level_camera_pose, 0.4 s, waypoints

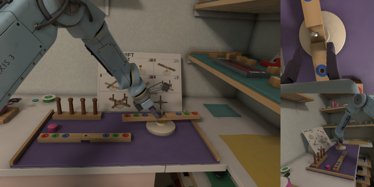R 79 335 620, 59 80 11, 17 1 -99, 44. Camera 418, 2 38 93, 100 -5 0
R520584405559580511517501401044

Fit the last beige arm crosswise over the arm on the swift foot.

R483577393559580509514500401044
